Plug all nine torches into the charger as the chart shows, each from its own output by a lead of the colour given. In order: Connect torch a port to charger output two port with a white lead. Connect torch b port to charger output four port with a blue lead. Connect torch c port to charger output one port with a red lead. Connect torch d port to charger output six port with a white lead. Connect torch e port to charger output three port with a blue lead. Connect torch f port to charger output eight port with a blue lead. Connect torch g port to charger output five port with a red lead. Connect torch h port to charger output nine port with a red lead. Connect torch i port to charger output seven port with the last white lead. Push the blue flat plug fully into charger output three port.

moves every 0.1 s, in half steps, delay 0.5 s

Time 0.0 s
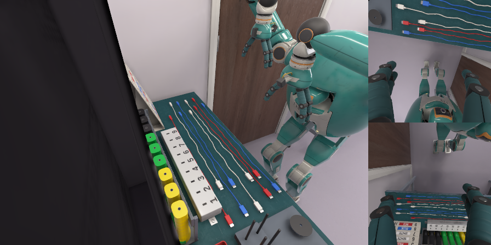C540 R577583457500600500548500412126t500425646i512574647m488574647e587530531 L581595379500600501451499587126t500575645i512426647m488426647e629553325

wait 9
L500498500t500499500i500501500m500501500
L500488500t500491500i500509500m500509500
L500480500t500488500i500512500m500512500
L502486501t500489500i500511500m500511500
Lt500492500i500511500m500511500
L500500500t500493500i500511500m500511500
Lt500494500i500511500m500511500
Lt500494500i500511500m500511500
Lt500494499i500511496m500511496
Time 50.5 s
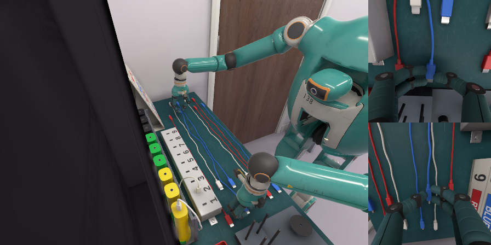C540 R489643449494599490407490464004t500488644i512510646m488509646e557599490 L544652320500600500593500537010t500515629i512487631m488489630e615589298

R506454408460506509500 L516464505516494512500
R506454408460506509500 L518464506516494512500
R506454408461506508500 L519464505517494511500
R506458405461508505500 L519462505519494512500
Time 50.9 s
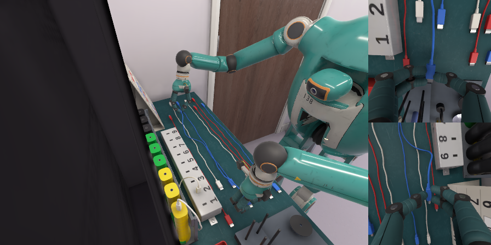C540 R490631430486592464407475473004t500488644i512510646m488509646e559604486 L545641320497600503592501538010t500515629i512487631m488489630e618587294

R506464405463508499500 L518464506517494514500
R508468402467508494500 L516464505516494512500
R507470401467510490500e507522427 L518464504516496512500
R506472398467510487500 L518464506517496514500
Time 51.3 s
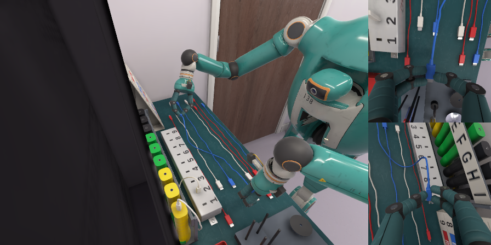C540 R491620409477576439408463487004t500488644i512510646m488509646e561610478 L549633322488598514591505542010t500515629i512487631m488489630e625588288

R506474398470510487500 L519466505517494511500e538504481
R509474398470510487500 L519466505517494511500
R508474399470510487500 L517466501517494514500
R508474399470508487500 L517472495517494514500
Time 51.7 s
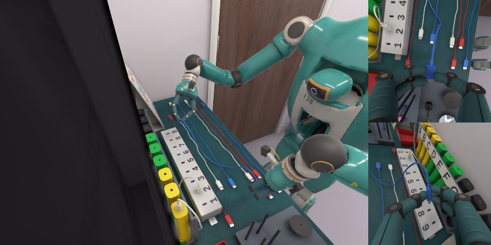C540 R492612387474558423407463504004t500488644i512510646m488509646e562616464 L552625323478594526588508547010t500515629i512487631m488489630e634590283

R506478398469508488500 L515480484516496512500
R501484399469510488500 L514488473516496512500
R491496401469512491500 L513494467517494514500
R483508402469512494500 L513498464517494514500
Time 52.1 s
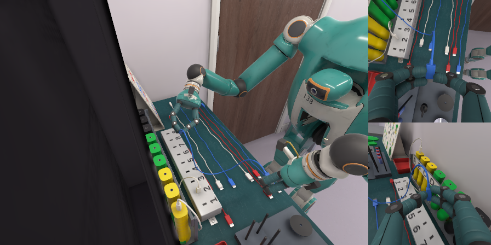C540 R493605364473541413405476518004t500488644i512510646m488509646e564618447 L556617324468588536585510552010t500515629i512487631m488489630e642591280

R476518410471510498500 L512498466514494511500
R475522425474510500500 L509498469513496510500
R479520446480508500500 L507500478509496507500
R486514466487506500500 L504500488506498505500
